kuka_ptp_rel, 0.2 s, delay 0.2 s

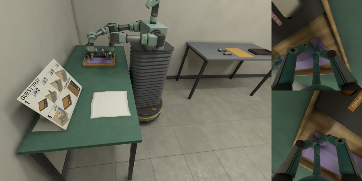R joints 81 27 -91 69 -131 89 26, 651 -195 36, 21 -2 -98, -97 12 -21, 8, tips 0 -1 144, 15 10 144, -14 9 144. L joints 89 -13 -107 85 -127 87 -111, 437 -170 37, 21 -3 -98, -97 11 -21, 10, tips 0 -2 144, 16 -10 144, -15 -11 145. Torso joints 340. Base. Camera 559 1233 715, -25 -73 -64, -96 27 7

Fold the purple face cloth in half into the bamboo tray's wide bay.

R: PTP_REL {A1 -0.09, A2 1.11, A3 0.05, A4 0.32, A5 0.24, A6 -0.30, A7 -0.66}
R: GRIP(0.0)
L: PTP_REL {A1 -0.75, A2 -1.40, A3 0.70, A4 -2.11, A5 -0.55, A6 0.91, A7 -1.11}
L: GRIP(0.0)
SET_torso({t1 -1.0})
